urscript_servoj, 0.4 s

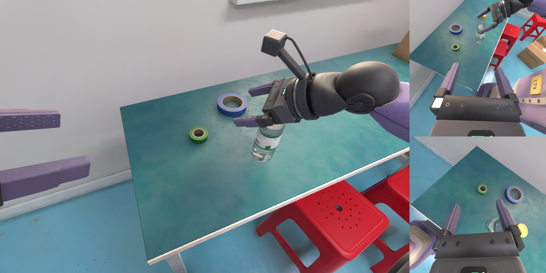R joints -17 76 30 132 78 -48 170, 372 -221 245, 71 41 -57, 62 -74 25, 68. L joints 59 52 -15 142 -81 73 10, 283 50 353, 32 -82 -47, -94 -35 -2, 68. Torso joints 319. Camera 124 -30 490, 62 -25 -74, -37 -93 0
servoj([-0.2962, 1.3336, 0.5226, 2.3104, 1.3632, -0.8383, 2.9631]) # right
rq_move(0) # right
servoj([1.0352, 0.9155, -0.2702, 2.4770, -1.4151, 1.2685, 0.1759]) # left
rq_move(0) # left
set_torso([0.319])

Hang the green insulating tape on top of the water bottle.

servoj([0.2731, 1.0715, 0.0408, 2.2633, 1.1360, -1.1161, 3.0067]) # right
servoj([1.0257, 0.9163, -0.2694, 2.4793, -1.4181, 1.2647, 0.1721]) # left
set_torso([0.320])
